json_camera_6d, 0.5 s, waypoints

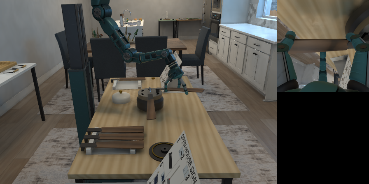R 260 -26 1506, 21 82 53, -51 -37 78, 104, tips 0 -88 150, 67 39 152, -14 8 155. Base. Camera 723, -3 -93 -37
{"arm": {"position": [0.260, -0.026, 1.506], "rotation": [-0.836, 0.433, -0.336, -0.506, -0.374, 0.777], "gripper": 0.104, "thumb": [0.000, -0.088, 0.150], "index": [0.067, 0.039, 0.152], "middle": [-0.014, 0.008, 0.155]}, "base": [0.000, 0.000, 0.000]}

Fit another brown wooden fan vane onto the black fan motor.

{"arm": {"position": [0.261, -0.015, 1.512], "rotation": [-0.837, 0.440, -0.325, -0.502, -0.384, 0.775], "gripper": 0.090, "thumb": [0.000, -0.087, 0.150], "index": [0.063, 0.036, 0.153], "middle": [-0.002, 0.001, 0.149]}, "base": [0.000, 0.000, 0.000]}
